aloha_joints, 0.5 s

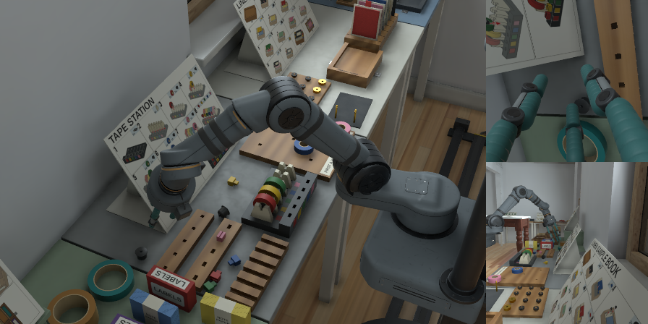R joints -10 -32 35 89 -50 61 -73, 635 230 119, 40 -22 -89, -83 -51 -24, 48. Torso joints 668. Base. Camera -16 1084 1232, 33 -67 -67, -90 -44 -1
[-0.169, -0.559, 0.602, 1.558, -0.867, 1.057, -1.276, 0.38, 0.668, 0.000, 0.000, 0.000]

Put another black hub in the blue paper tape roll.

[-0.212, -0.541, 0.814, 1.419, -0.919, 0.901, -1.291, 0.38, 0.668, 0.000, 0.000, 0.000]
